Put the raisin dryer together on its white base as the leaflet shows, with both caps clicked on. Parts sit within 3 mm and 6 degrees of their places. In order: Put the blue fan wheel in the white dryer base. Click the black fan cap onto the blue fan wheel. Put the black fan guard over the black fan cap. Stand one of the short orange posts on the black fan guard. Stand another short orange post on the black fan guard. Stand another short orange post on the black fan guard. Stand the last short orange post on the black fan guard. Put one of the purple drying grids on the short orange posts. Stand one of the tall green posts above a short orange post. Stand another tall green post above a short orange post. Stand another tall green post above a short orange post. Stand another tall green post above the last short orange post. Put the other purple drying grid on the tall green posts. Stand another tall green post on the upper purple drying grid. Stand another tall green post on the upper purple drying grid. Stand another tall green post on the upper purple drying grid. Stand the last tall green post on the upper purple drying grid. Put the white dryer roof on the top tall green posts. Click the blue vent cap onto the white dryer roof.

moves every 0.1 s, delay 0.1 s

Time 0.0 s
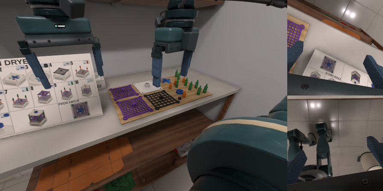C532 R515536323500600499578501562110e584494298 L452531313499600500422500437110e425492245 E462532

hold
R500499500 L500499500
R500495500e500495500 L500495500e500495500
R500490500e500489500 L500489500e500489500
R500484500e500484500 L500484500e500483500
R500480500e500481500 L500481500e500481500
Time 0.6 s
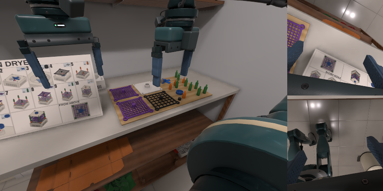C532 R515536323500600499578501562110e584494297 L451531313500600500422500437110e425492245 E462532

R500476500e499478500 L500476500e501479500
R500473500e499477499 L500473500e502478501
R500476500e500478499 L500476500e501478500
R500477500e500478500 L501477500e501478500
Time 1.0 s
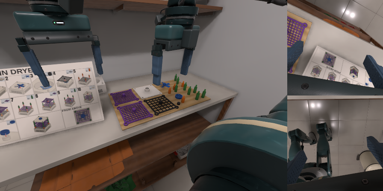C532 R515534323500600499578501562110e584492297 L451529313500600500422500437110e425491245 E462532

R500478500e500478500 L500478500e500478500
R500478500e500478500 L500478500e500478500
R500480500e500478500 L500480500e499478500
R500479500e500478500 L500479500e499478500
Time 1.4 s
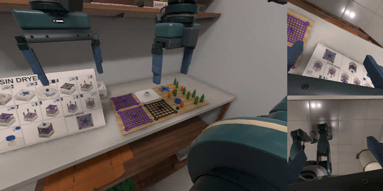C532 R515534323500600499578501562110e584493297 L451529313499600500422500437110e425492245 E462532

R500478500e500478500 L500478500e500478500
R500479500e500479500 L500478500e500478500
R500479500e500478500 L500478500e500478500
R500478500e500478500 L500478500e500479500
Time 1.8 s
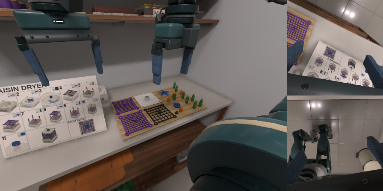C532 R515535323500600499578501562110e584492297 L452530313500600500422500437110e425491245 E462532

R500477500e500478500 L500478500e500478500
R500478500e500478500 L500478500e500478500
R500479500e500478500 L500479500e500478500
R500480500e500479500 L500480500e500479500
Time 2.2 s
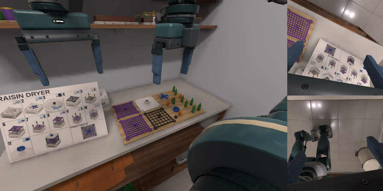C532 R515534323500600499578501562110e584492297 L451529313500600500422500437110e425491245 E462532

R500479500e500480500 L500480500e500479500
R500479500e500479500 L500479500e500479500
R500479500e500479500 L500479500e500479500
R500480500e500479500 L500479500e500479500
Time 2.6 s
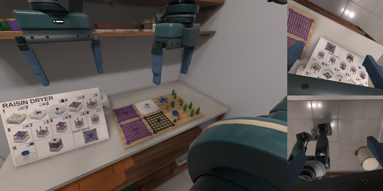C532 R515534323500600499578501562110e584493297 L451530313500600500422500437110e425492245 E462532

R500481500e500480501 L500481500e499479500
R500484500e501480501 L500484500e498479500
R500489500e501485501 L500489500e498484500
R500494500e501492501 L500494500e499492500
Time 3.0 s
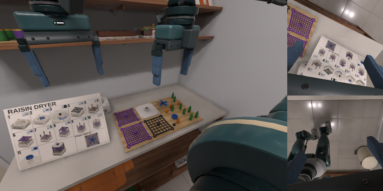C532 R515536323500600499578501562110e584493298 L452531313499600500422500437110e425491245 E462532

hold
hold
hold
L500500500
L499502502501500501500
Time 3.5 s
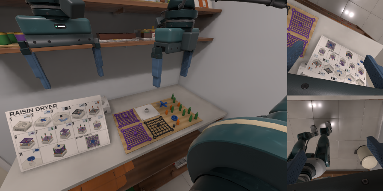C532 R515536323500600499578501562110e585494298 L452531313500600500422500437110e425492245 E462532

L498505505502501501500
L497508508504501502500
L496512511505501504500
L495515514507502505500
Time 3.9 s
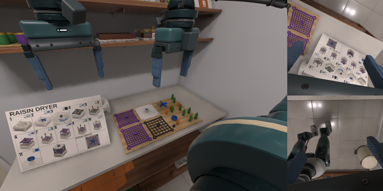C532 R515536323500600499578501562110e585494298 L451534315497600504422500438110e424493245 E462532

L495518517509504505500
L495520519510505505500e491507503
L495521521512507506500e491508504
L496522524514509507500e491507503
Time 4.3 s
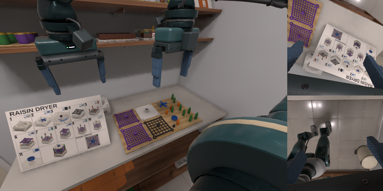C532 R515536323500600499578501562110e584494298 L449541321491598515419501442110e422494246 E462532

L498520526516511507500e491507502
L500515529518512506500e490507501
L500508531520514506500e488507500
L499497533523516507500e486505498
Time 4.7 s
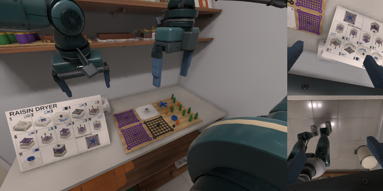C532 R515536323500600499578501562110e584494298 L448549332485591538411504455110e418497247 E462532

L499485533525517507500e485504495
L498472533527518508500e484503492
L499463531528520509500e484503491
L502456526529521510500e483503490
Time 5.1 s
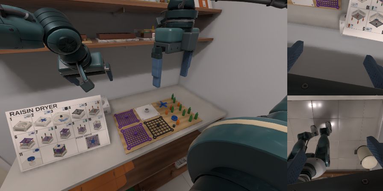C532 R515536323500600499578501562110e584494298 L447542348491567573401504484110e411500244 E462532

L505453519529522511500
L510451511529524513500
L515453503528525515500e482503487
L520458494527527517500e483503487
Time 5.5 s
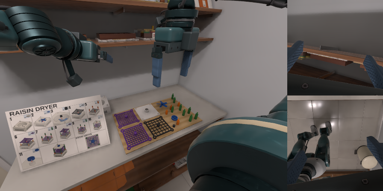C532 R515536323500600499578501562110e584494298 L449525354507537593401490512110e405501240 E462532

L524465484525527518500e483505487
L526472475523528521500e482507486
L526481468521529523500e482507486
L525492463520529524500e482507486
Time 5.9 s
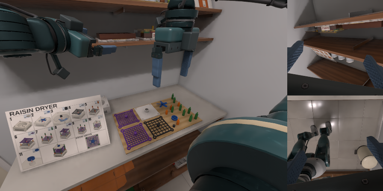C532 R515536323500600499578501562110e584494298 L460509347542508590423450540110e397503233 E462532

L522504458518528526500e483508486
L518515455516527528500e484508485
L512526452513527531500e485508484
L504533453511525531500e486508484
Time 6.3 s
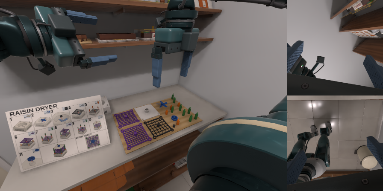C532 R515536323500600499578501562110e585494298 L469512329571511569468418547110e390506226 E462532

L496540455509523532500e487508485
L488544459507521532500e488507485
L480547462505519533500e489507485
L472548465504517533500e490507486
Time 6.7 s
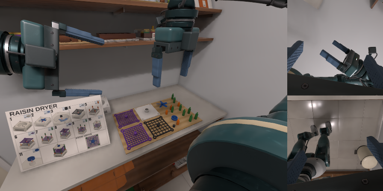C532 R515536323500600499578501562110e584494298 L466529311578540547523411539110e385509220 E462532

L465545470503515532500e491506486
L460542473501512531500e492506487
L456539476500510530500e493506487
L454534480499507529500e494505488
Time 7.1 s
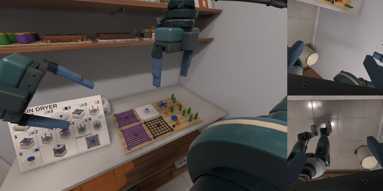C532 R515536323500600499578501562110e585494298 L454545300564568536562427528110e382511215 E462532

L453529482499506528500e494505489
L453524484498504526500e495505490
L455519486498503524500e495505490
L458514488498501521500e496505491
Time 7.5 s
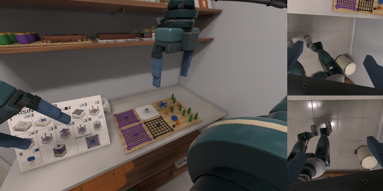C532 R515536323500600499578501562110e585494298 L434558291535589530588458523110e379514210 E462532

L462510489498500519500e497503492
L466507490498500517500e497503493
L471504492499500515500e498502494
L475503493499500512500e498503495
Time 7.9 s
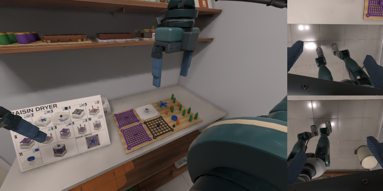C532 R515536323500600499578501562110e584494298 L416563286507596527596487523110e377516205 E462532

L481502494499499509500e499502496
L486501496499499507500e499501498
L491500498
L496500499500500502500
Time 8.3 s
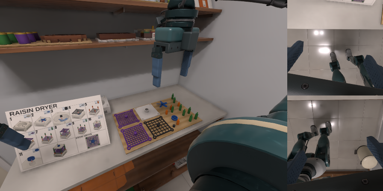C532 R515536323500600499578501562110e585494298 L409564284495597525597499524110e377517204 E462532

hold
hold
hold
B501498496
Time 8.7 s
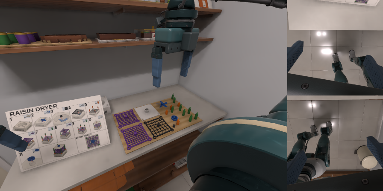C532 R515536323500600499578501562110e585494298 L408564283494596525597500524110e377517204 E462532

B502494485
B505488472
B507482458
B509477446
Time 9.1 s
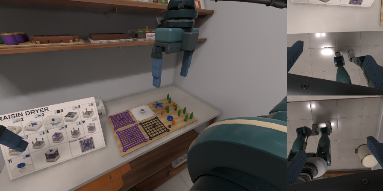C532 R515536323500600499578500562110e583494298 L409564284494596526597500524110e377517202 E462532

B509472436
B510469430
B511467425
B512467422
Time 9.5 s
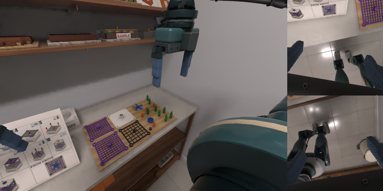C532 R515536323500600499578501562110e585494298 L408564283494597525597500524110e377517204 E462532

B512467421
B511468424
B510470431
B509473438
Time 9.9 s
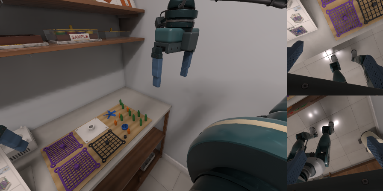C532 R515536323500600499578501562110e585494297 L408564283494597525597500524110e377517204 E462532

B508477448
B506483460
B504488472
B502494486
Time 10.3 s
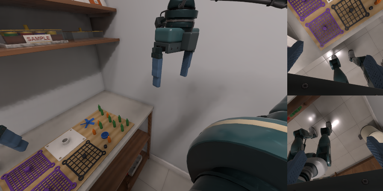C532 R515536323499600499578501562110e584494297 L408564283494597525597500524110e376517204 E462532

B503498492
B506497486
B511494472
B516489458
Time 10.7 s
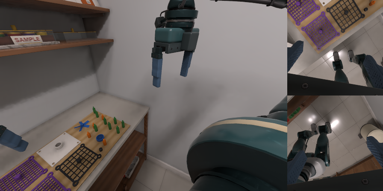C532 R515536323500600500578500562110e584494299 L409564284494596526597500524110e377517203 E462532

B520486446
B523483436
B526482429
B528480424
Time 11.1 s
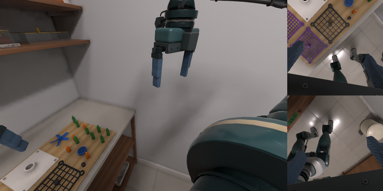C532 R515536323500600499578501562110e585494298 L409564284494596526597500524110e377517204 E462532

B529479422
B529479422
B527480425
B525482429
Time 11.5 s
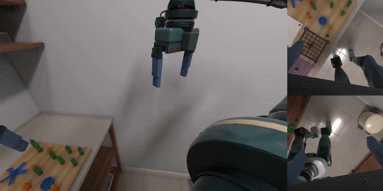C532 R515536323500600499578501562110e583494298 L409564283494597525597500524110e377517198 E462532

B523484437
B519487448
B515490460
B510493473
